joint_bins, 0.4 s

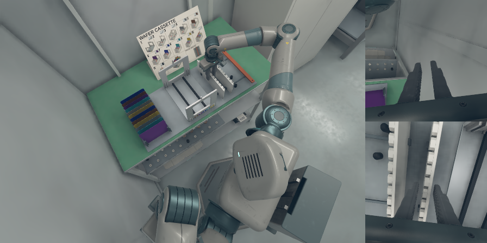R joints 97 78 -97 117 -89 89 -115, 475 -464 948, 0 0 -100, 42 91 0, 32. L joints 12 141 52 136 -36 95 -124, 248 285 1304, 24 37 -90, 6 92 39, 20. Torso joints 686. Base. Camera 147 148 1948, 29 -25 -92, -83 -54 -12

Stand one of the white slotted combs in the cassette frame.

128 128 128 128 129 128 128 0 128 128 128 128 128 128 128 40 128 128 128 128
